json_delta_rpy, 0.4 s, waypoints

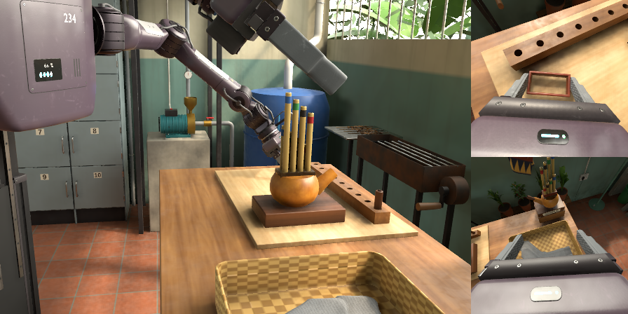R 671 -242 401, 74 20 -65, 26 -96 1, 110. L 466 645 39, 64 -1 -76, -2 -100 0, 83. Base. Camera 740 -691 431, -32 91 -26, 94 34 1

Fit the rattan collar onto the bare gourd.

{"right": {"position": {"x": -0.7, "y": -0.7, "z": 0.3}, "rotation": {"roll": 0.1, "pitch": 0.0, "yaw": 0.0}}, "left": {"position": {"x": 9.1, "y": -86.7, "z": 112.0}, "rotation": {"roll": -0.1, "pitch": 0.3, "yaw": -5.5}, "grip": 0.67}, "base": {"forward": 0.1, "left": -0.1, "turn_left": 0.0}}
